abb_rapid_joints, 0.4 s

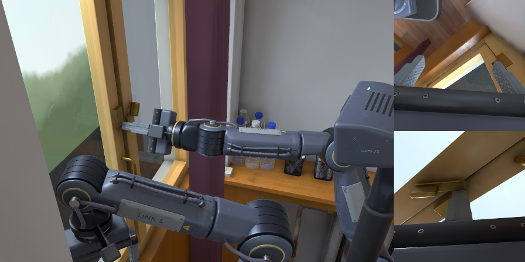R joints -51 38 9 66 -91 16 17, 494 294 1420, 70 72 1, -38 37 -85, 0. L joints 77 -20 17 71 -4 111 -62, 169 463 1312, 0 0 -100, 0 100 0, 110. Torso joints 537. Camera -311 512 1904, 76 -39 -52, -46 -89 0
T_ROB_R: MoveAbsJ [-51.4,37.8,9.3,65.6,-90.8,15.7,16.8], vmax, fine, tool0;
T_ROB_R: g_MoveTo 0.0;
T_ROB_L: MoveAbsJ [76.8,-20.3,17.4,71.1,-4.4,110.9,-61.7], vmax, fine, tool0;
T_ROB_L: g_MoveTo 110.0;
Set_torso [536.8];

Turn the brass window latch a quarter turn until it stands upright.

T_ROB_R: MoveAbsJ [-50.0,37.2,6.5,67.6,-94.3,14.2,3.5], vmax, fine, tool0;
T_ROB_R: g_MoveTo 0.2;
T_ROB_L: MoveAbsJ [76.8,-20.4,17.9,71.0,-4.5,111.0,-61.3], vmax, fine, tool0;
